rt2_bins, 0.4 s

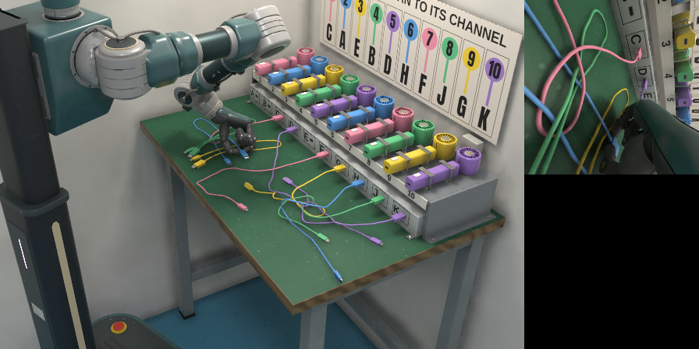R 446 -120 2, -24 -52 -82, 93 -36 -5, 3, tips 18 34 106, 18 61 107, 6 44 67, -9 40 59, -21 40 54. Base. Camera -626 -1095 892, 64 54 -55, 65 -76 0

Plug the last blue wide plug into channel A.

0 118 105 141 128 128 128 255 126 121 133 126 135 133 128 128 127 128 129 126 128 129 126 128 128 128
